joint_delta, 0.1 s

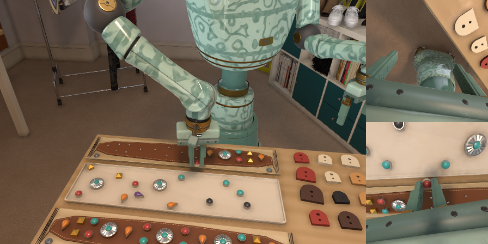R joints 46 64 -92 104 -143 63 60, 307 -352 59, 1 -1 -100, -43 -90 0, 17. L joints 14 -4 -9 93 46 -131 57, 408 172 101, 0 0 -100, 0 -100 0, 110. Torso joints 448. Base. Camera 845 -683 628, -73 39 -57, 48 88 -1

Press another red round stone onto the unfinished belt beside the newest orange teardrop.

R471511474584406515525483
